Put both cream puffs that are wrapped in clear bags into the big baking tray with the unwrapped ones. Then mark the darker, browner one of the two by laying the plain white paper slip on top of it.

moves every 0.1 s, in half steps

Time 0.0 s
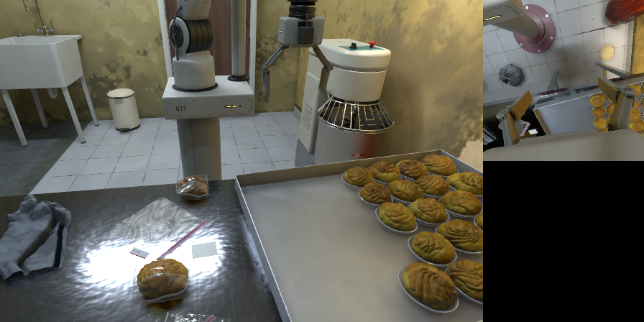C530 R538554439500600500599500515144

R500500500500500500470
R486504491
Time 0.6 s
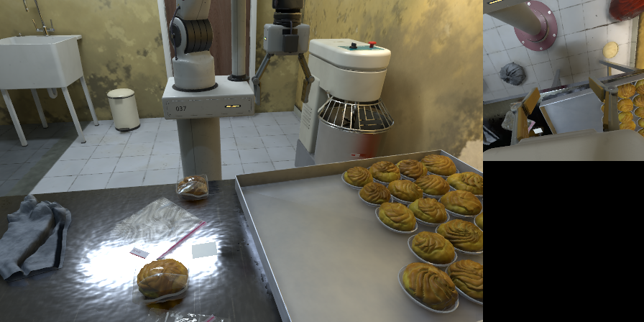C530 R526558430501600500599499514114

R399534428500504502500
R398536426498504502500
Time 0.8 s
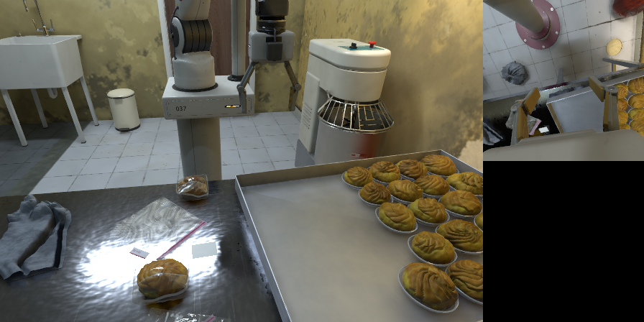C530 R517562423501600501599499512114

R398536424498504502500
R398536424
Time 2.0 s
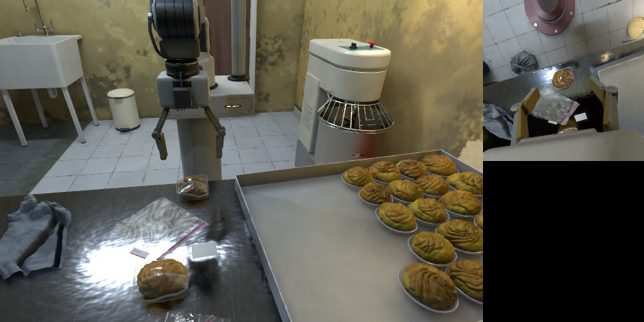C530 R473577392500600500600500507114

hold
hold
R499518496500498500500
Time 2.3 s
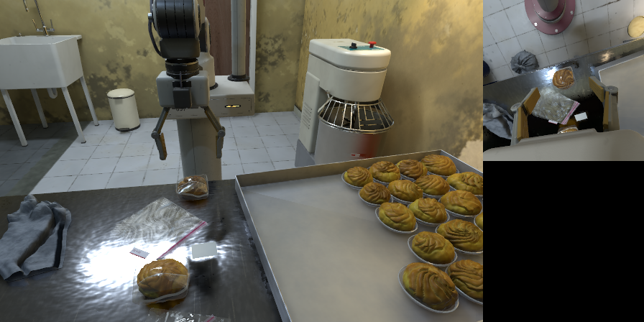C530 R473577392500600500600500507114

R496538491500496500500
R494560489500494500500
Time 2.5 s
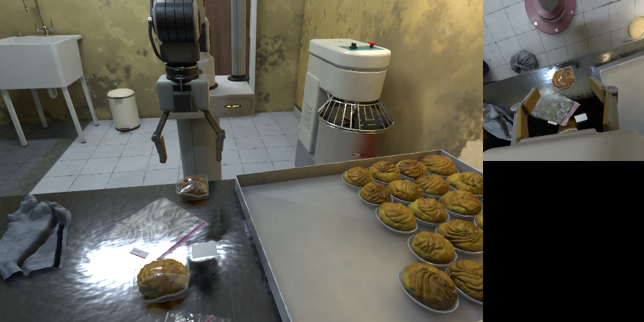C530 R473580391500600500600500508114

R494568489
R497570495
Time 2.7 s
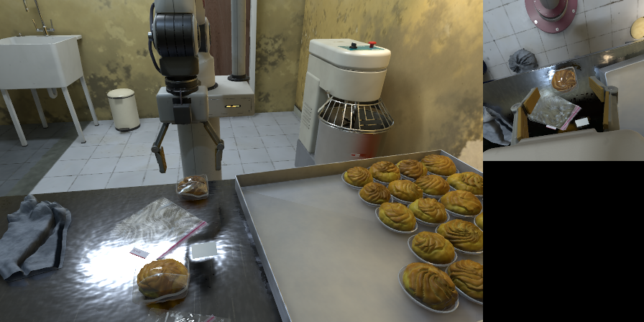C530 R472586390500600500599500510114

R499562496
R500552500
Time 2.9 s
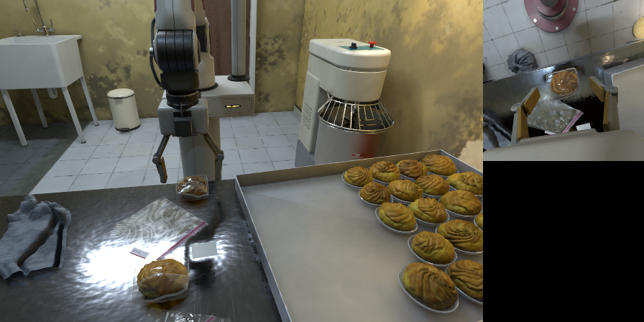C530 R472592389500600501599500510114

R500540500
R500524500
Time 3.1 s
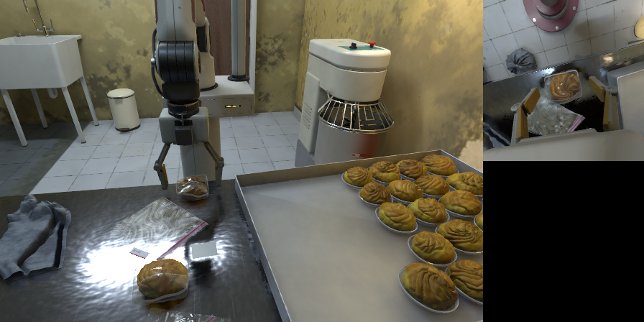C530 R472596389500600500599500510114

hold
hold
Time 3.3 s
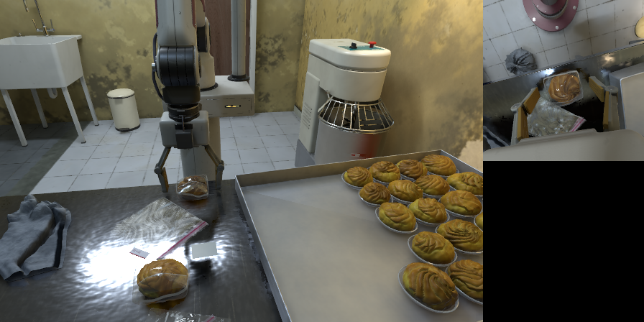C530 R472597389500600500599500510114

R500500500500498500500
hold
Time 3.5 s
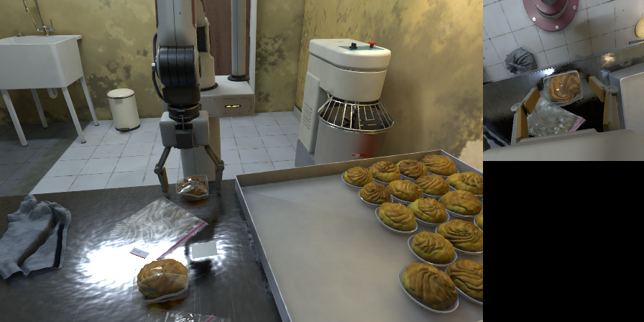C530 R472597389500600500599500511114

hold
R500500500500500500460
R500500500500500500460
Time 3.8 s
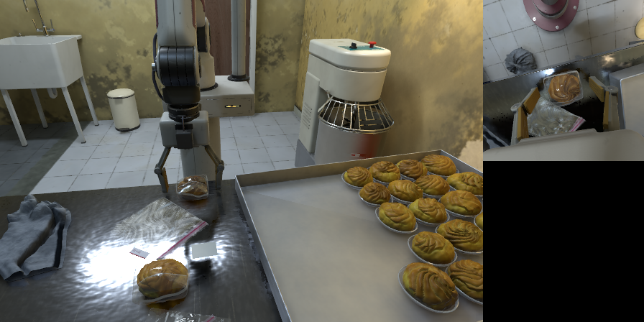C530 R472597389500600500599500511114

R500500500500500500460
hold
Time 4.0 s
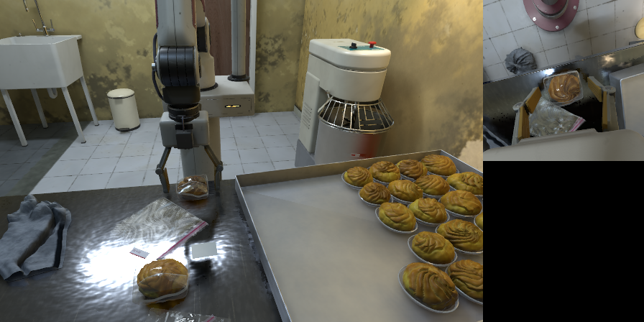C530 R472598389500600500599500511099

R500500500500500500463
hold
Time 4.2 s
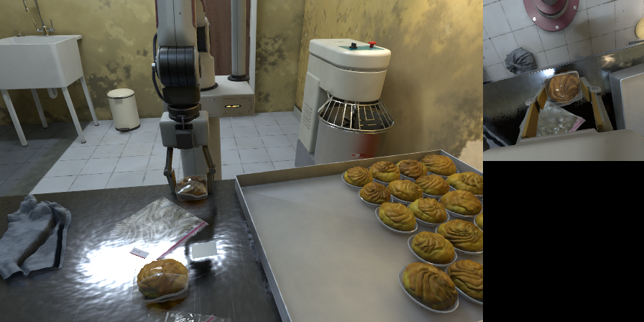C530 R472598389500600500599500511074

hold
hold
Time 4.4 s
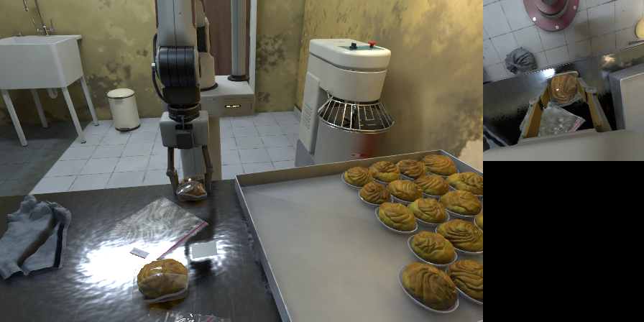C530 R472597389500600500599500511062

R500496500
R500476500
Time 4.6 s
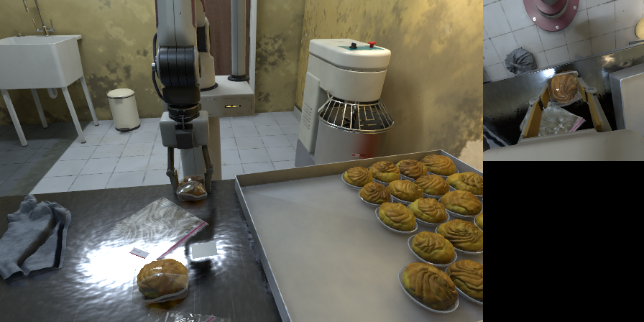C530 R472597389500600500599500511062

R502454500
R506430499
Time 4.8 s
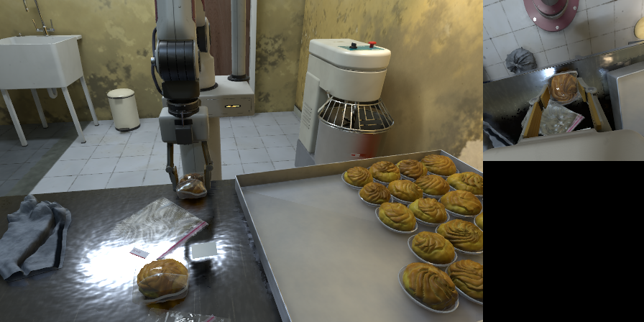C530 R472594389500600500599500511062

R512420497
R521426493
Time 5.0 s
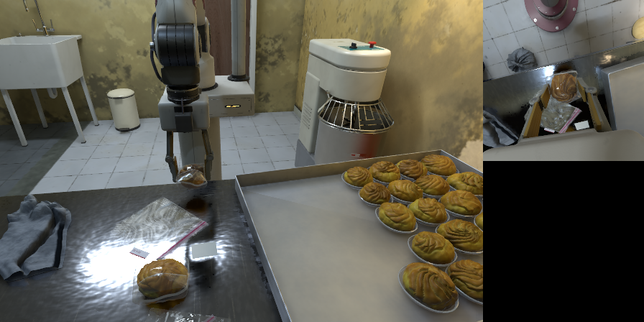C530 R473586389500600500599500511062

R529444492
R523468495
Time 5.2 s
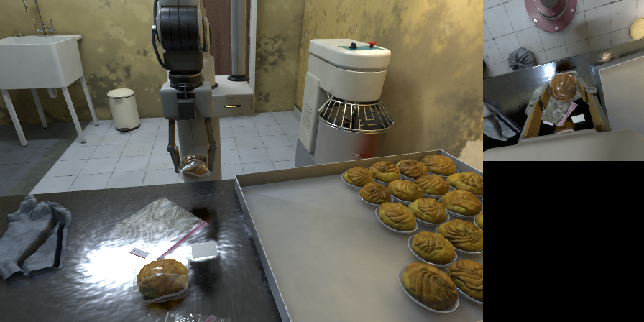C530 R476580388500600500599500511062

R512486497500500500497
R502498500500500500496
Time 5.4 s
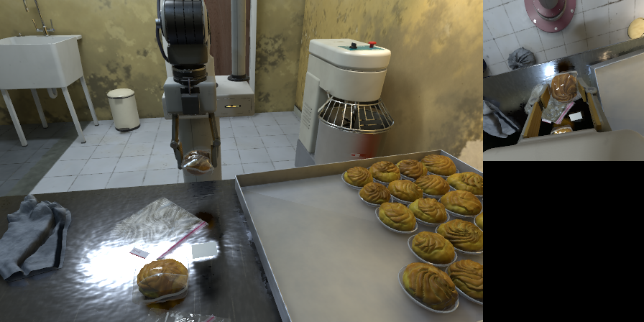C530 R477579388500600500599500511062

R500500500500500500490
hold
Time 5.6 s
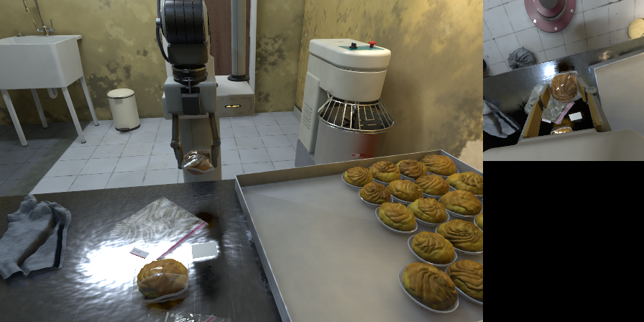C530 R477579388500600500599500511058

R500500500500500500505
R500500500500500500509
hold
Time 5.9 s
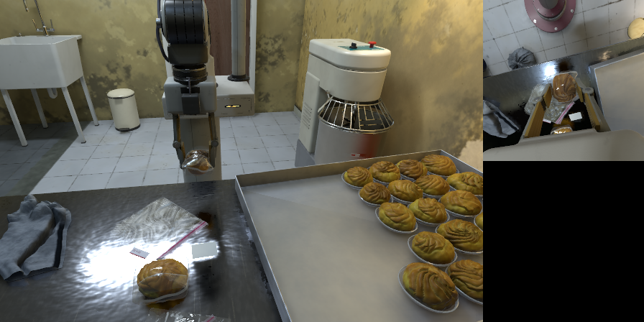C530 R477579388500600500599500511053

hold
R525500493
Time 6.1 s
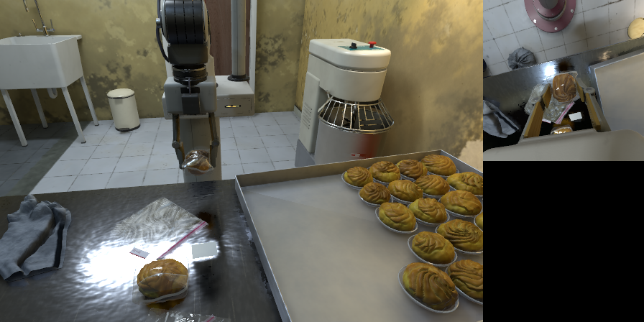C530 R477579388500600500599500511063

R554498484
R585496478498500500500
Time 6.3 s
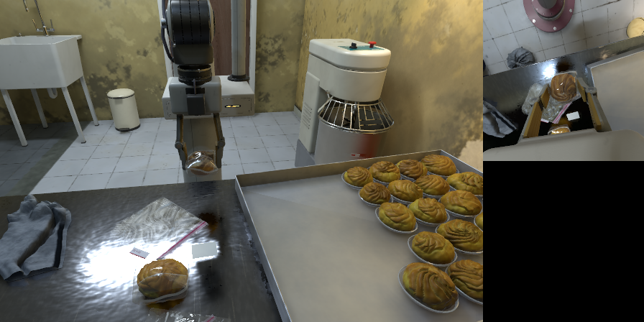C530 R481579387500600500599500511062

R602494472
R612494470498500498500
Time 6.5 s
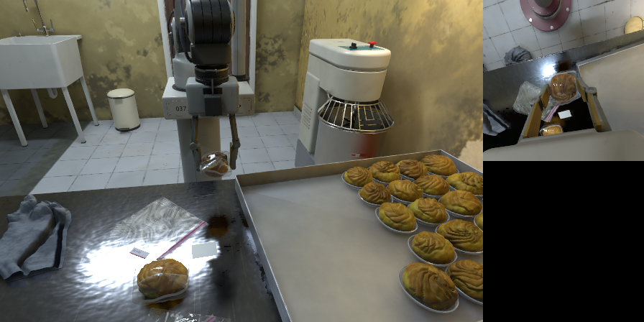C530 R490578385499600499599501511062

R614496470498500498500
R614496470
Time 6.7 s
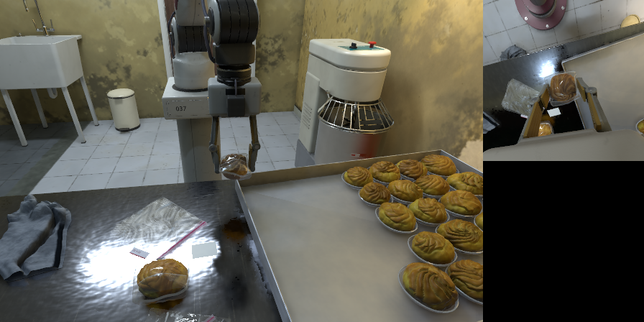C530 R501577382500600499599500511062

R614498470498500498500
R614506470498500498500
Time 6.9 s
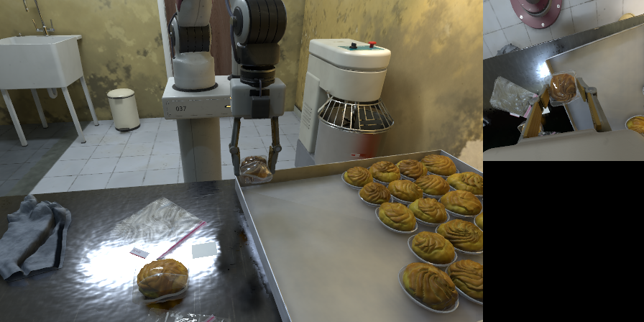C530 R512577379500600498599501511062

R609520473
R589544477498500498500
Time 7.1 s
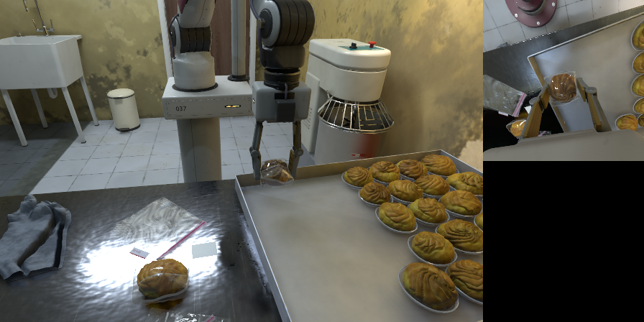C530 R522579376500600498599501511062

R566564482
R538572488
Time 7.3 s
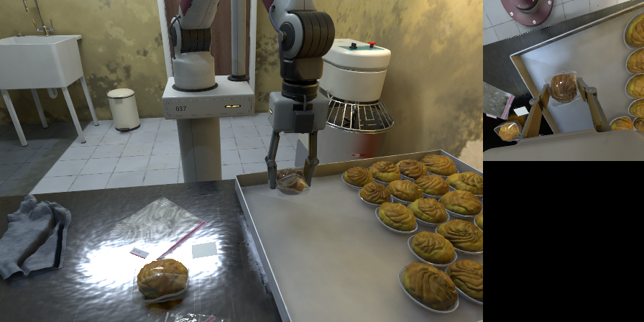C530 R529584374499600498599501511062

R522568495498500498500
R506554499
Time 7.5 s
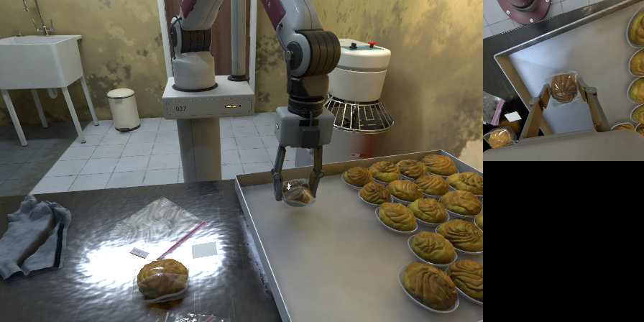C530 R532591374500600497599501511062

R502542500
R500524498
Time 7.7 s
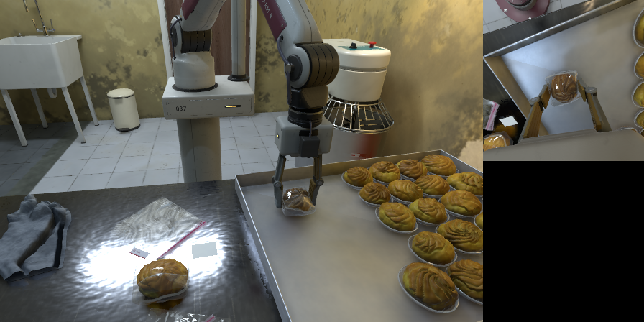C530 R532595373500600497599500511062

hold
hold
